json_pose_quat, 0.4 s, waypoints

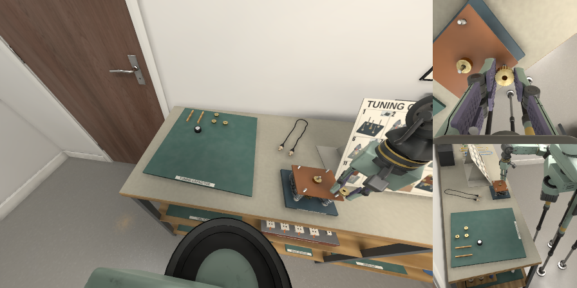R 456 -311 119, 0 0 -100, -67 -74 0, 24. Base. Camera 234 12 494, 67 10 -74, 15 -99 0
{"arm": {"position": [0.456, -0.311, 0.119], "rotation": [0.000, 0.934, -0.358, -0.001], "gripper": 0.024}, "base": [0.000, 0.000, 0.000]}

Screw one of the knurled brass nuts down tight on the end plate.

{"arm": {"position": [0.456, -0.310, 0.114], "rotation": [0.001, 0.932, -0.363, -0.003], "gripper": 0.016}}
